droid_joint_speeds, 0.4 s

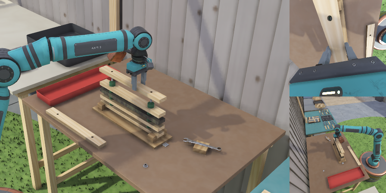R joints 36 13 76 0 90 -114, 653 -430 230, 0 0 -100, -98 21 0, 44. Camera -587 -1222 1052, 73 45 -51, 54 -84 3

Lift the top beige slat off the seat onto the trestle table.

[-0.01, 0.03, -0.07, 0.00, 0.05, 0.01, 0.68]
